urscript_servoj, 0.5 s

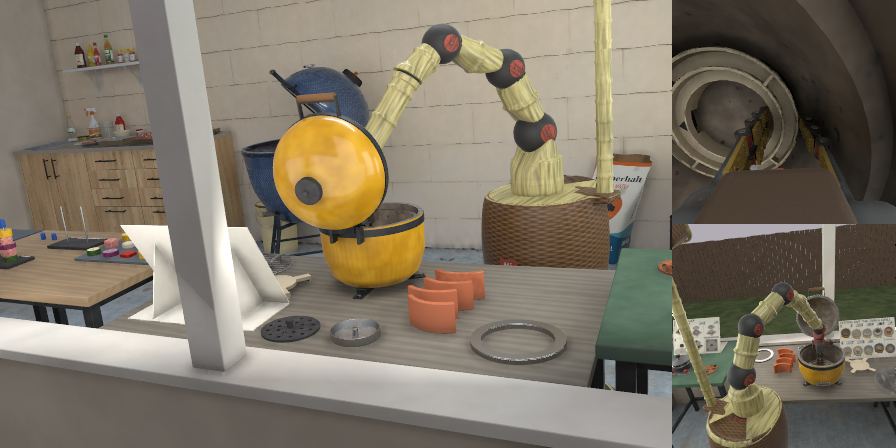R joints 18 26 30 85 4 35 -135, 623 -181 80, 7 2 -100, 91 40 7, 47. Torso joints 193. Base. Camera 1833 1170 671, -62 -74 -25, -75 66 -11
servoj([0.3176, 0.4580, 0.5152, 1.4908, 0.0762, 0.6174, -2.3622])
rq_move(164)
set_torso([0.193])
set_base([0.000, 0.000, 0.0000])

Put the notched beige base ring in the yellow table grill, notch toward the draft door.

servoj([0.3154, 0.4325, 0.5068, 1.5012, 0.0768, 0.6359, -2.3587])
rq_move(163)
